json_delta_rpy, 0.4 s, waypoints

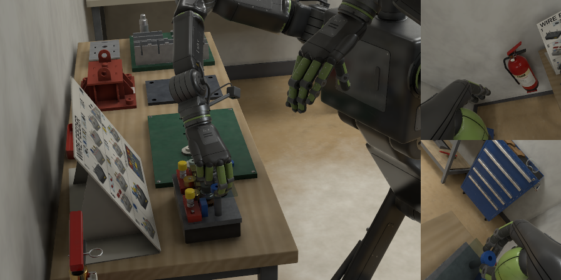R 472 -28 991, 2 -1 -100, 11 99 0, 18, tips 16 30 124, 24 63 125, 6 64 125, -9 40 60, -21 39 55. L 403 211 1278, 0 0 -100, -100 0 0, 96, tips 15 12 123, 21 -106 124, 4 -106 125, -13 -107 122, -28 -104 102. Base. Camera 1109 1028 1766, -45 -76 -47, -85 53 -4

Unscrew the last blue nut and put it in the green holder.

{"right": {"position": {"x": 0.3, "y": -0.7, "z": -0.7}, "rotation": {"roll": -0.1, "pitch": 0.0, "yaw": 32.8}, "grip": 0.03, "thumb": {"thumb_x": 0.0, "thumb_y": 13.2, "thumb_z": -3.8}, "index": {"index_x": -1.5, "index_y": -4.4, "index_z": -1.8}, "middle": {"middle_x": 0.5, "middle_y": -7.1, "middle_z": -2.6}, "ring": {"ring_x": 0.0, "ring_y": 1.0, "ring_z": -3.0}, "little": {"little_x": -0.1, "little_y": 1.3, "little_z": -2.8}}, "left": {"position": {"x": 0.0, "y": 0.4, "z": -0.1}, "rotation": {"roll": 0.0, "pitch": -0.1, "yaw": 0.0}}, "base": {"forward": 0.4, "left": -0.4, "turn_left": 0.0}}
